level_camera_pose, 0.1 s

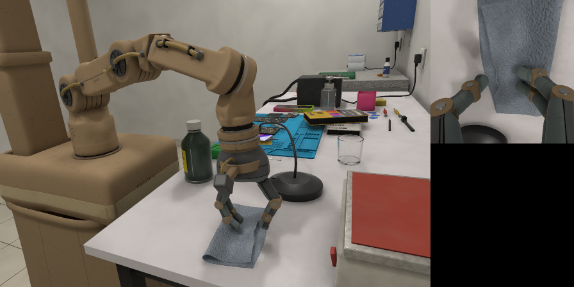R 35 262 389, 8 100 -2, -94 8 34, 28, tips 0 -22 122, 10 21 123, -10 21 123. Camera 286, -2 32 95, 100 8 0
R509566347508600498406508534028t500500500i500500500m500500500

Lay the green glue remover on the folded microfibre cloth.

R512565346514599495407515533029m500501500
